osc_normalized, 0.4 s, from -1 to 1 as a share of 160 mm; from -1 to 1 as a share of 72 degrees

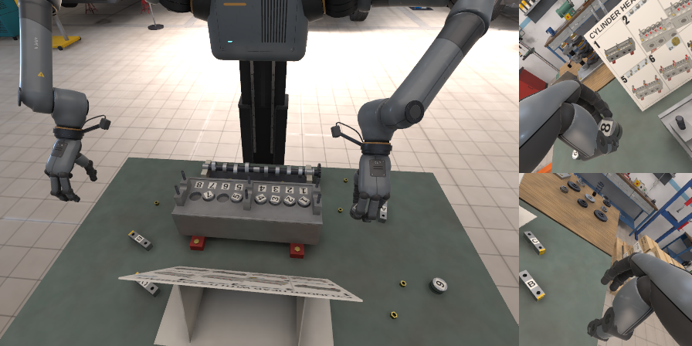R 473 -458 185, 1 1 -100, 99 -17 0, 61, tips 16 8 124, 27 85 125, 6 85 125, -13 40 66. L 495 283 196, 0 0 -100, -100 -1 0, 28, tips 17 -25 123, 26 -69 124, 6 -70 124, -14 -43 56. Base. Camera 917 85 704, -72 -8 -69, -9 100 -2

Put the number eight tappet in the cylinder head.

[0.000, 0.000, 0.000, 0.000, 0.000, 0.000, -0.26, 0.000, 0.000, 0.000, 0.000, 0.000, 0.000, 0.000, 0.000, 0.000, 0.000, 0.000, 0.000, -0.100, -0.622, 0.197, 0.004, 0.000, 0.008, 0.74, 0.000, -0.013, -0.002, 0.000, 0.000, 0.000, 0.000, 0.000, 0.000, 0.000, 0.000, 0.000, 0.000, 0.000, 0.000]
